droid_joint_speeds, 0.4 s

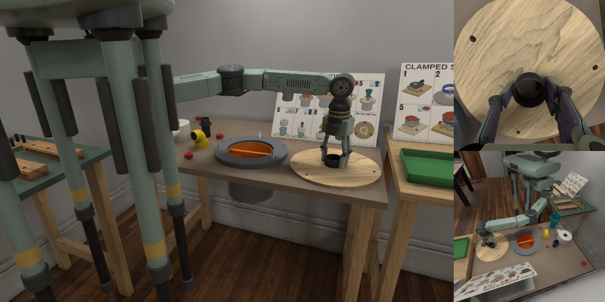R joints 62 94 96 58 83 87 -70, 223 -666 33, 0 0 -100, -75 -66 0, 57. Torso joints 610. Base. Camera -599 -297 437, 92 -1 -40, -3 -100 -5

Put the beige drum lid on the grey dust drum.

[0.00, 0.05, -0.03, 0.01, -0.03, 0.05, 0.03, 0.61, 0.000, 0.000, 0.000, 0.000]
